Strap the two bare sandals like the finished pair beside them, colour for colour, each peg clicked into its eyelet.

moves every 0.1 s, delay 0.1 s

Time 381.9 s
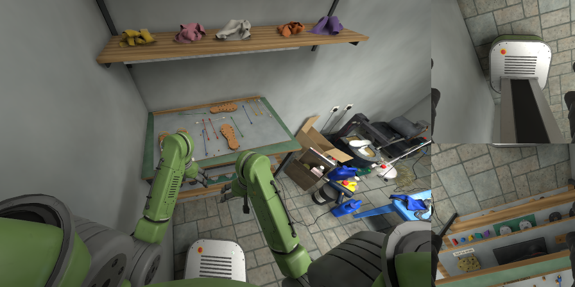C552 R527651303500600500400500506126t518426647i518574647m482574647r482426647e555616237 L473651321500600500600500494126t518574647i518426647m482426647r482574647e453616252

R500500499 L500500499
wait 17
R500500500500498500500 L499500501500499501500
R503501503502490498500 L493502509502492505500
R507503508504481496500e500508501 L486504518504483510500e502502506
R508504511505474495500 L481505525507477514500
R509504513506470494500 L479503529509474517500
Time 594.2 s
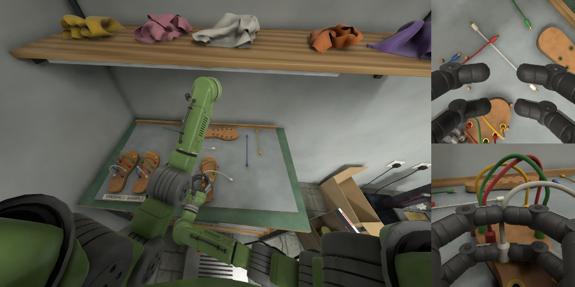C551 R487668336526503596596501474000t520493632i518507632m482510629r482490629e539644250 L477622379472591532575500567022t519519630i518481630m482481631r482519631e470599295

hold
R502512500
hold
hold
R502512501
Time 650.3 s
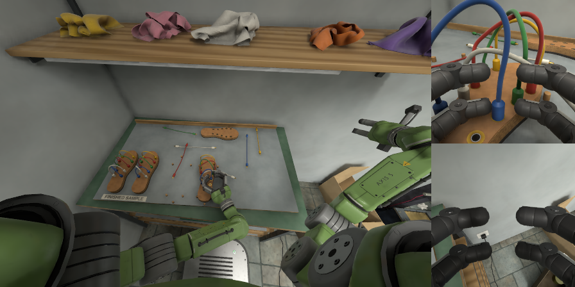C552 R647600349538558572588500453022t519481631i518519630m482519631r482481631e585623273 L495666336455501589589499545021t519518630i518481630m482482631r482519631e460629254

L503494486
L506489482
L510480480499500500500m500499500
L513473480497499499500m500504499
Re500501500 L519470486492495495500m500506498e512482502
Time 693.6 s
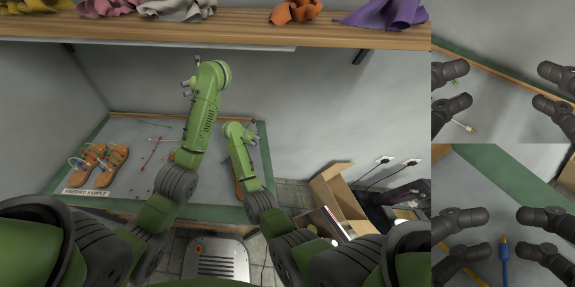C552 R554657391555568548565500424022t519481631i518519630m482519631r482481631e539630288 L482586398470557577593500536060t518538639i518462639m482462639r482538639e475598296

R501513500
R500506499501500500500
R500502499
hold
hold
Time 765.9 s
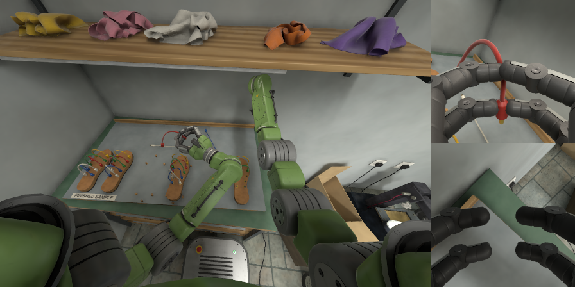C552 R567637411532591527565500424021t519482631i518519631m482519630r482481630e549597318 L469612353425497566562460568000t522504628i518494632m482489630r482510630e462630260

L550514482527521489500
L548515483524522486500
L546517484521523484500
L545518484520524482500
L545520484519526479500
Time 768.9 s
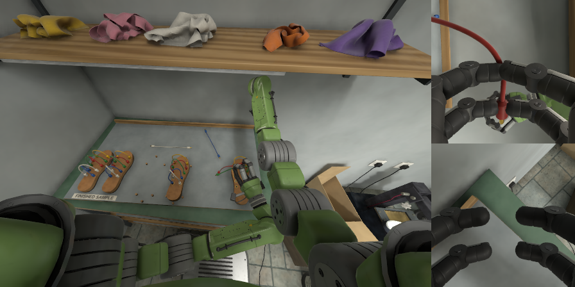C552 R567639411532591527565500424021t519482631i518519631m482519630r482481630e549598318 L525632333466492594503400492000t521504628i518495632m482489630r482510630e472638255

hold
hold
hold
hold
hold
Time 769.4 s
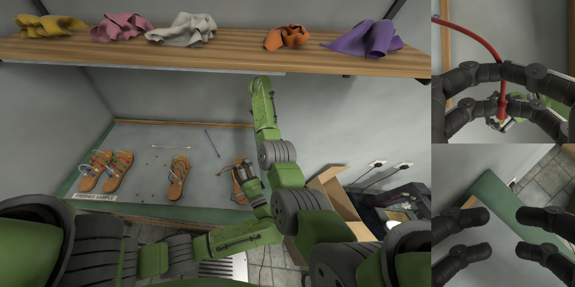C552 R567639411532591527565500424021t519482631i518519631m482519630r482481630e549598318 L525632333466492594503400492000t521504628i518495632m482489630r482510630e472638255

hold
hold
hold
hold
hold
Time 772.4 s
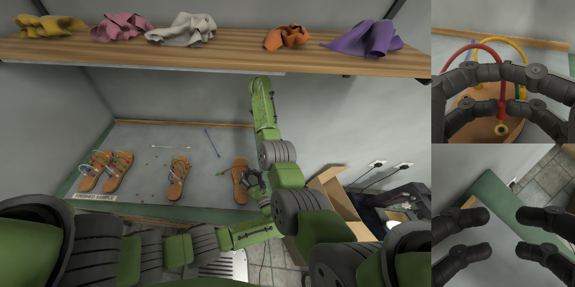C552 R567639411532591527565500424021t519482631i518519631m482519630r482481630e549598318 L541663340469503595595500531000t522504628i518495632m482489630r482510630e491633261

hold
hold
hold
L498500499
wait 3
L499500499
L499502499
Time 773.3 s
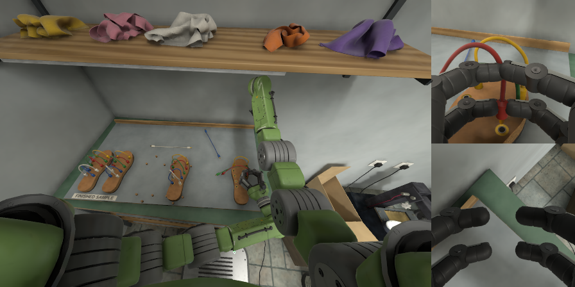C552 R567639411532591527565500424021t519482631i518519631m482519630r482481630e549598318 L540663340469503595595500531000t522504628i518495632m482489630r482510630e491633261

L499506499
L500508499
L500510499
L499510499
L498512499
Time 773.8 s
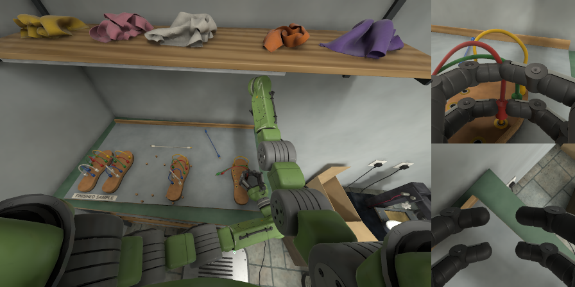C552 R567639411532591528565500424021t519482631i518519631m482519630r482481630e549598318 L541666340469503595595500531000t522504628i518495632m482489630r482509630e493633262

L498512500499500501500
L498511500
L498511500
hold
hold
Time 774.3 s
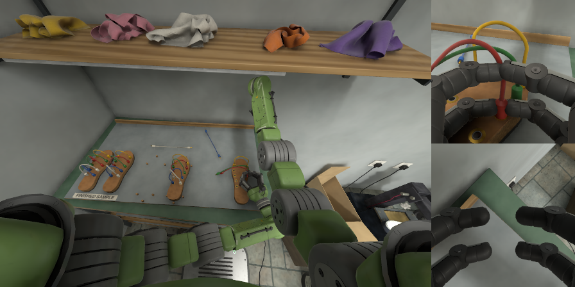C551 R568639412532591528565500424021t519482631i518519631m482519630r482481630e550598320 L542668341469503595595500531000t522504628i518495632m482489630r482509630e495632263

hold
L497504500t496478482i500535464m500534469r500467469
L497499500t497492492i500517483m500519486r500483486
L497498500t498509499i500491496m500495498r500506498
Lt499521499i500481497m500486500r500516500
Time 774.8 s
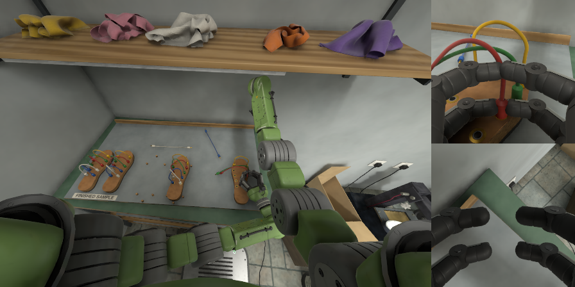C552 R567639412532591527565500424021t519482631i518519631m482519630r482481630e549598319 L541668340469504595595501531000t520505632i518494634m482489630r482509630e493633262

Lt499523501i500478498m500483501r500518501
Lt499517502i500483501m500485502r500515502
Lt499505501i500493501m500494501r500506501
Lt500499500i500500501m500500501r500501501
hold
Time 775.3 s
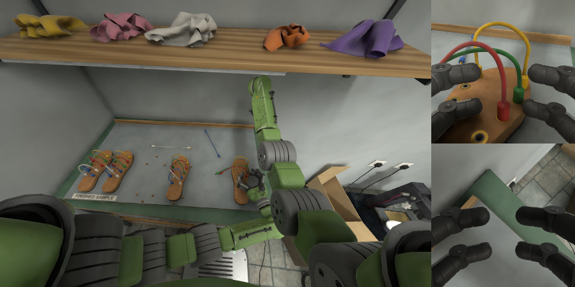C552 R567639411532591528565500424021t519482631i518519631m482519630r482481630e549598318 L540667340469504595595501531039t518528631i518473630m482472630r482527630e492633261

Lr500499500
Lt500499500m500501500r500499500
L500499496
L502497491
L503491486498502499500
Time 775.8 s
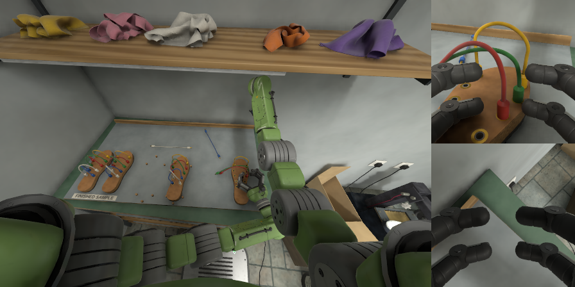C552 R567639411532591527565500424021t519482631i518519631m482519630r482481630e549598318 L541667339469504595595501531035t519525631i518475631m482474631r482526631e492633261

L502484484495504498500
L498475488490508497500
L493467495486512496500t500498500i500503500m500503500r500497500
L486466507483516497500t500492500i500508500m500509500r500492500
L482470518483518498500t500497500i500503500m500503500r500497500
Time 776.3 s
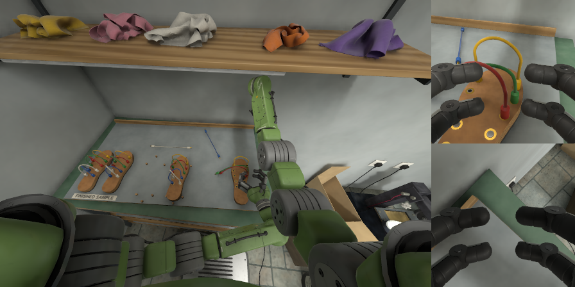C552 R567639411532591527565500424021t519482631i518519631m482519630r482481630e549598318 L540657334483521596598501517033t519524631i518476631m482476631r482524631e479634257

L479478528484519499500t500493497i500511495m500511495r500489495
L479485532487517499500t500502500i500502500m500502500r500498500
L484496528491512499500t500498501i500504501m500504501r500496501
L490505521496506499500t500499501i500502502m500502502r500498502
L495513512t500496501r500497501
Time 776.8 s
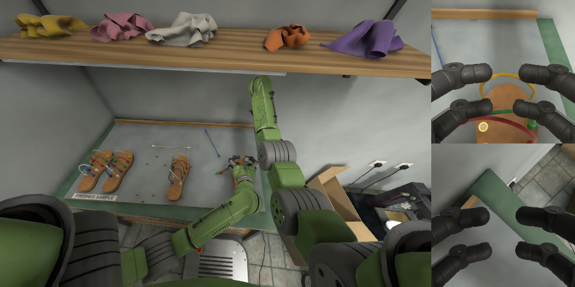C552 R568639411532591527565500424021t519482631i518519631m482519630r482481630e550598318 L533650348509543590599500490021t519520631i518483630m482483630r482517630e460632254

L498515506500501500500t500497499m500502499r500498499
L499513502t500489494i500517490m500517490r500483490
L499509499500500500500t500498500i500500501m500500501r500499500
L498505496500499500500t500495498i500507497m500507497r500493497
L498502493500498500500t500504504i500492505m500492505r500508505
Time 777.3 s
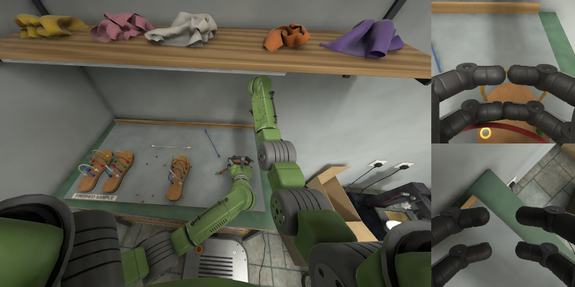C552 R567639411532591527565500424021t519482631i518519631m482519630r482481630e549598318 L531656351510544589599500489003t519512628i518492627m482492628r482508627e459633254

L497502488500495500500t500502502m500495502
L496503484499493500500t500503502r500506503
L494506483499490500500i500497501m500497501
L492508483498488500500
L492509483498485500500
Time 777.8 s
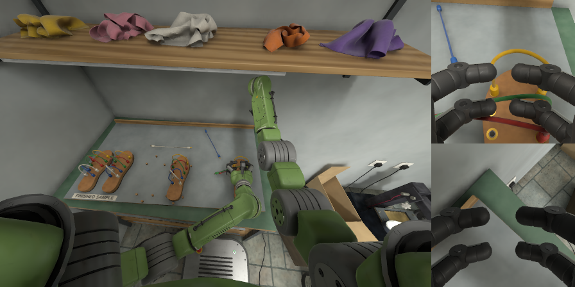C552 R568639411532591527565500424021t519482631i518519631m482519630r482481630e549598318 L529658344500545589600499501012t519514631i518486631m482486630r482514631e460633254

L492509483497483500500
L492508483497482500500
L492507484497482500500r500501500
L494505487498486499500
L496500491498492499500t500502500i500498500m500498500r500502500
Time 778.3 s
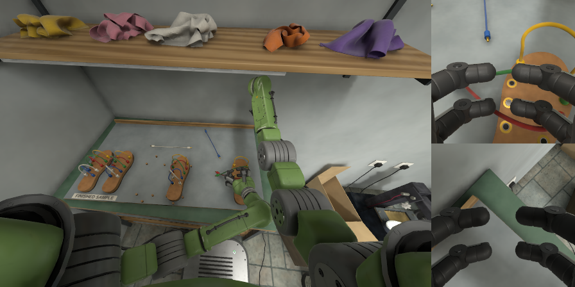C552 R567639411532591527565500424021t519482631i518519631m482519630r482481630e549598318 L524662336474549583595499530013t519514631i518486631m482486631r482515631e467632256

L496486496500503500500t500504500i500496500m500496500r500504500
L496472500501512501500i500496500r500504500
L495466502502516501500r500504500
L496468502503515501500r500502500
L498480501502510500500r500499500
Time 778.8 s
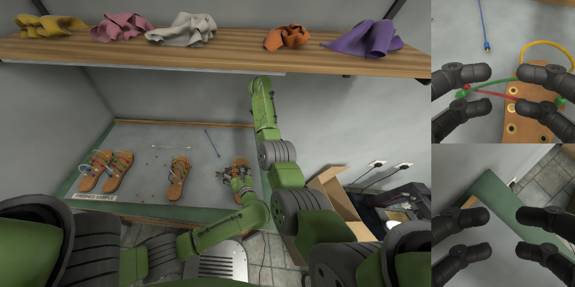C552 R568639411532591527565500424021t519482631i518519631m482519630r482481630e549598318 L523652336485548586598499518021t519518631i518482631m482482631r482520631e462631254

L500492500501504500500
L500499500
hold
hold
hold
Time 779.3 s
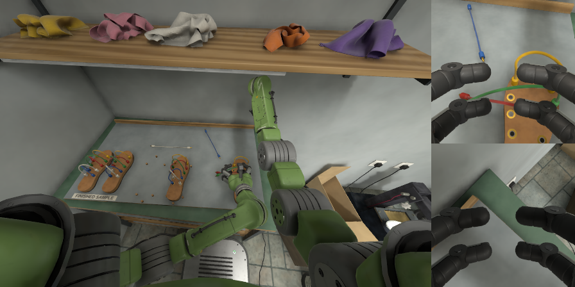C552 R567639411532591527565500424021t519482631i518519631m482519630r482481630e549598318 L523649336490547588599500512021t519519631i518482631m482482631r482518631e458631253

L492499503496498496500
L482499510491495492500
L468499519483490486500
R498499499 L456499526478486481500
R492499497499501499500 L448498530476484480500
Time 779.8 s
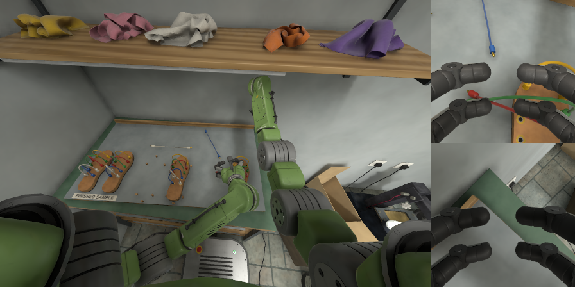C552 R567639411532591528565500424021t519482631i518519631m482519630r482481630e549598318 L513649342490563577597488522021t519519631i518482631m482482631r482518631e457630253

R484499495498503498500 L445498531476483482500
R469499490497505495500 L444497532476483484500
R456499486496507493500 L444497532477482487500
R449499481497509491500 L443498531478482489500
R449500478498510490500 L442498531478481491500
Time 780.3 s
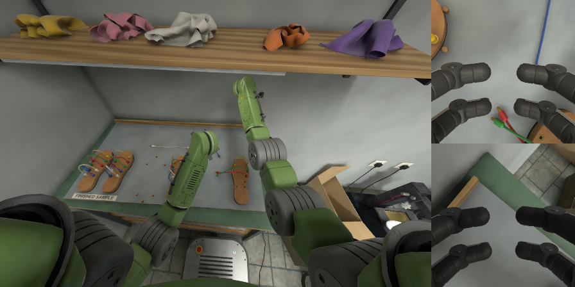C552 R553639407541589521559492419021t519482631i518519631m482519630r482481630e541596319 L486649357495591541579479557021t519519631i518482631m482482631r482518631e460623264

R449502472499510489500 L441498532478480492500
R450503467501510489500 L440496533479479494500
R453505463503510489500 L442496531483479495500
R458507460504510489500 L444495529488479497500
R463508458505509490500 L446496527493479499500
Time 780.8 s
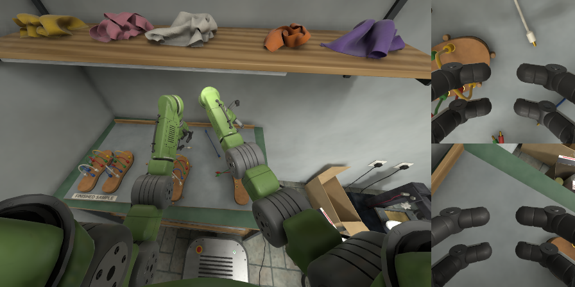C552 R529640391560579514541485410021t519482631i518519631m482519630r482481630e524596312 L456649373500600505551496586021t519519631i518482631m482482631r482518631e456608292

R467510455507509491500 L448495527497479500500
R471514450508510492500 L449495526499477501500
R477517446509510493500 L453495524500476501500
R485520444510509496500 L464496519501480501500
R493521446509509499500 L477497512502486501500
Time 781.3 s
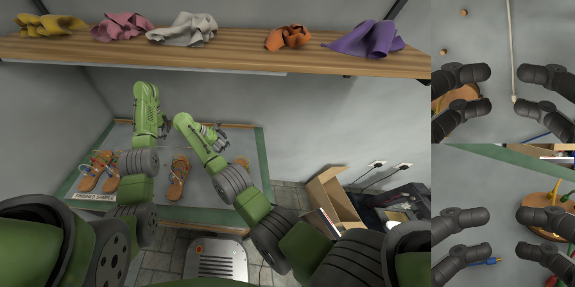C552 R514647367572568514524494403021t519482631i518519631m482519630r482481630e514605298 L429647386501600498513502599021t519519631i518482631m482482631r482518631e444599311

R502523448508509502500 L490499505502493502500
R509523452507508505500
R511518465505506505500
R508511479503504503500
R504505491 L501500500500500500500
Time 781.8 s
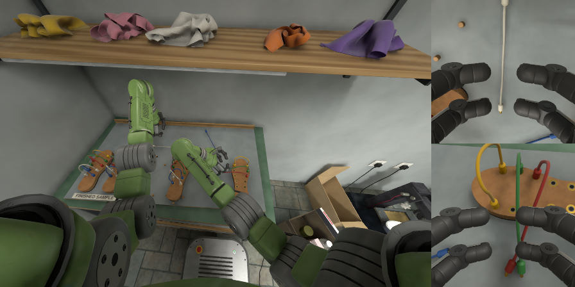C552 R514657346570570515513508401021t519482631i518519631m482519630r482481630e521617279 L425646389500600500504500600021t519519631i518482631m482482631r482518631e440598315

L500500500
hold
hold
hold
hold
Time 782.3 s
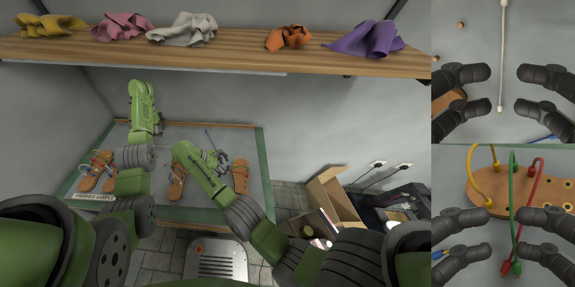C552 R515658344570570514511508401021t519482631i518519631m482519630r482481630e523617277 L425646389500600500504500600021t519519631i518482631m482482631r482518631e441597315

R502499499 L502499498
R502499499 L503499498
R502499499
hold
hold
hold
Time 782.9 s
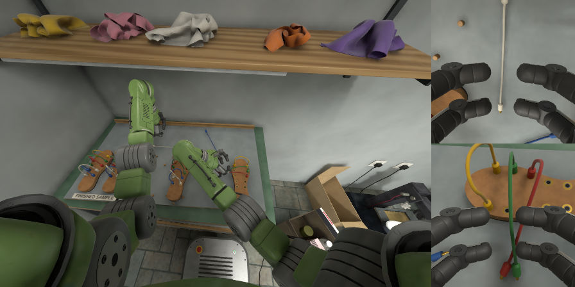C552 R515658344570570514511508401021t519482631i518519631m482519630r482481630e523618277 L426646389500600500504500600021t519519631i518482631m482482631r482518631e441598315

R504502499501499496500
R508505499501498492500e498502500
R512509500502498489500e499502499 Le500499501
R514510501502497488500e500503499 Le500501501
R515511501501498491500
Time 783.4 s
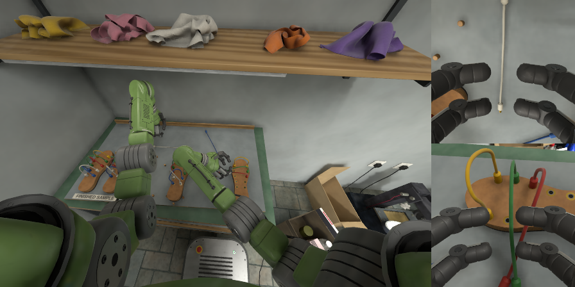C552 R519662345578561517515509401021t519482631i518519631m482519630r482481630e522619277 L426647389500600500504500600021t519519631i518482631m482482631r482518631e441598315

R514508501501499496500
R511505501
R508504500
hold
hold
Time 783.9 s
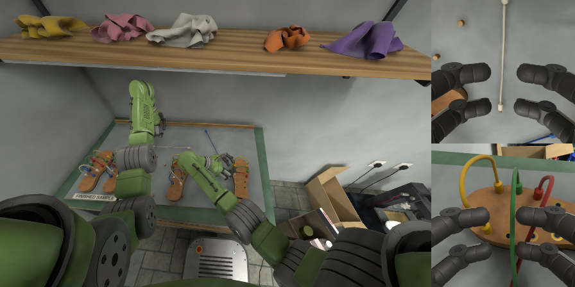C552 R524665346581556519517509402021t519482631i518519631m482519630r482481630e524622276 L426647389500600500504500600021t519519631i518482631m482482631r482518631e441599315

hold
Rt500504500i500495500m500495500r500505500
R501500499
Rt500504500i500495500
Rt500503500i500495500m500495500r500505500
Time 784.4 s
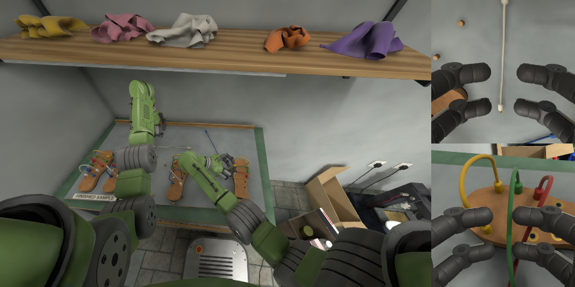C552 R524665346581556519517509402014t519485631i518515631m482515630r482485630e524622276 L426647389500600500504500600021t519519631i518482631m482482631r482518631e441599315

Rt500503500i500495500m500496500r500505500
Rt500503500i500495500m500496500
Rt500504500i500495500m500495500r500505500
Rt500504500i500495500r500505500
Rt500504500i500495500m500495500r500505500
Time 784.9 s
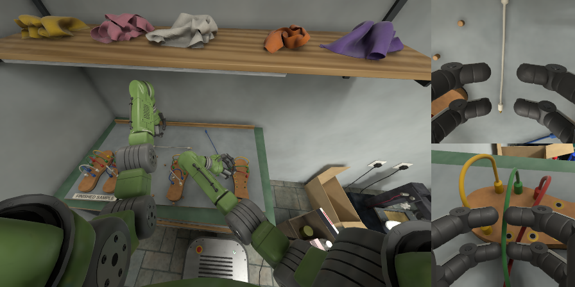C552 R524665346581556519517509402003t519490631i518508631m482510630r482490631e524622276 L426647389500600500504500600021t519519631i518482631m482482631r482518631e441599315

Rt500504500i500495500m500495500r500505500
Rt500505500i500495500m500494500r500506500
Ri500494500m500499499r500502499
Rt500506499i500495499m500499498
Rt500506499
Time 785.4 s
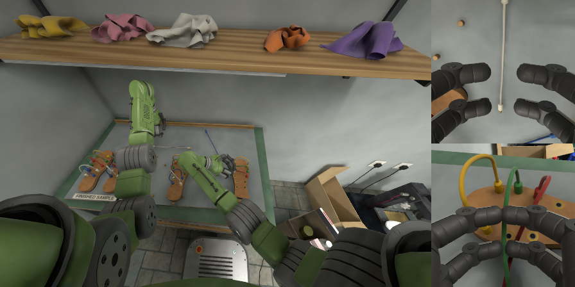C552 R524665346581556519517509402000t519493633i518505633m482509633r482492633e524622276 L426647389500600500504500600021t519519631i518482631m482482631r482518631e441599315

Rt500505496i500492495m500492496r500508496
Rt500513489i500479483m500479486r500521486
Rt500521479i500467468m500468472r500532472
R500499499t499527472i500462455m500463460r500537459
Rt499526474i500463457m500464462r500536461
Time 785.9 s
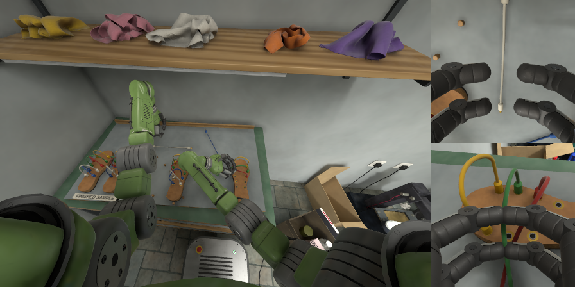C552 R524665346581556519517509402000t519495631i518504632m482506629r482495630e524622276 L426647389500600500504500600021t519519631i518482631m482482631r482518631e441599315

Ri500463458m500466465r500533465
Rt502526475
hold
Rt501525477i500464459m500466466r500533466
Rt499518483i500472472m500474477r500525477
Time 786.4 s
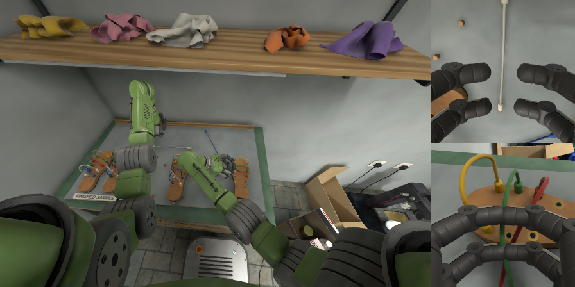C552 R524665346581556519517509402000t520495631i518504631m482505629r482496629e524622276 L426647389500600500504500600021t519519631i518482631m482482631r482518631e441599315

Rt498501494i500494491m500494494r500505494
Rt499488500i500512499m500511501r500487501
Rt500487501i500515500m500514502r500485502
Rm500516503r500484502
Rt500495501m500508502r500492501
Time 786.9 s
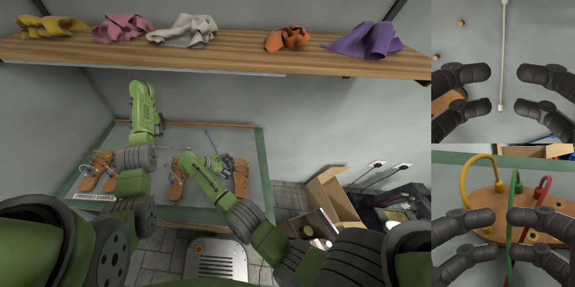C552 R524665346581556519517509402013t518484630i518513630m482514629r482485630e524622276 L426647389500600500504500600021t519519631i518482631m482482631r482518631e441599315

Rm500503501r500498500
Rr500501500
hold
Rm500499500
hold
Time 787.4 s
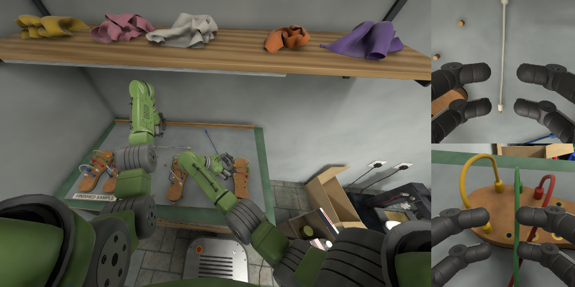C552 R524665346581556519517509402021t518481631i518519630m482519631r482481630e524622276 L426647389500600500504500600021t519519631i518482631m482482631r482518631e441599315

hold
hold
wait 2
R504501501
R507503501t500503500i500497500m500497500r500502500
R506503501t500505500i500495500m500495500r500505500
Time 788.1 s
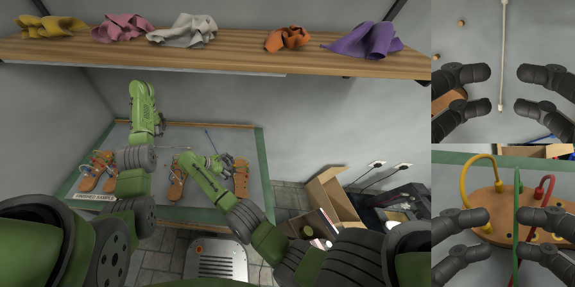C552 R524665346581556519517509402021t518481631i518519630m482519630r482481630e524622276 L426647389500600500504500600021t519519631i518482631m482482631r482518631e441599315

hold
Rt500504500i500495500m500495500r500505500
Rt500503500i500495500m500496500r500505500
Rt500503500i500495500m500496500r500505500
Rt500503500i500495500m500496501r500505500
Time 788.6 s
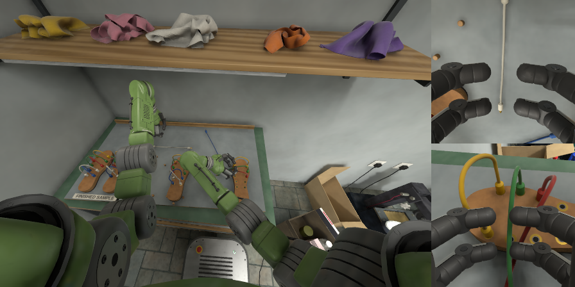C552 R526666347581556519517509402009t518487631i518512631m482512630r482487630e525623276 L426647389500600500504500600021t519519631i518482631m482482631r482518631e441599315

Rt500504500i500495500m500496501r500505500
Rt500504500i500495500m500496501r500505500
Rt500504500i500495500m500495500r500505500
Rt500504500i500495500m500494500r500506500
Rt500505500i500494500m500496499r500502499
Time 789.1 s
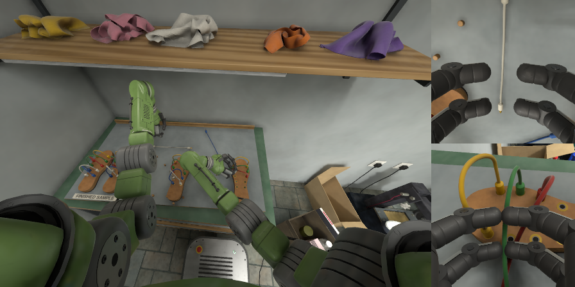C552 R526666347581556519517509402000t518492631i518506631m482508632r482492632e525623276 L426647389500600500504500600021t519519631i518482631m482482631r482518631e441599315

Rt500505499m500498498
Rt500506499
Rt500504497i500493495m500493496r500507496
Rt500513489i500480484m500480486r500520486
Rt500521480i500468469m500468472r500531473
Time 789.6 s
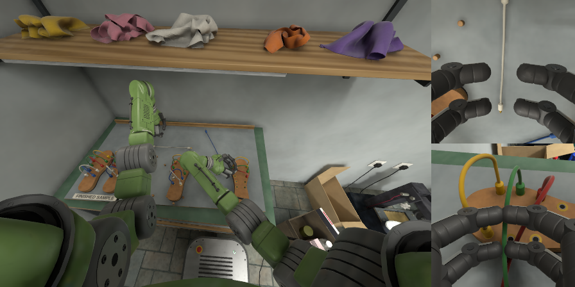C552 R526666347581556519517509402000t518494633i518506634m482508632r482492632e525623276 L426647389500600500504500600021t519519631i518482631m482482631r482518631e441599315

Rt500527473i500463457m500463459r500537460
Rm500464462r500536462
Rm500466465r500535464
R501497498r500535465
R501494498500500502500
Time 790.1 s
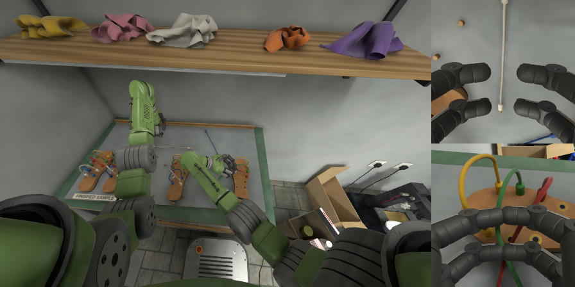C552 R526666347581556519517509402000t517495632i518505632m482504629r482495629e525623276 L426647389500600500504500600021t519519631i518482631m482482631r482518631e441599315

R501490498501502506500
R502484498502504509500
R504481499502508512500
R505482501503513513500
R504487506504516512500
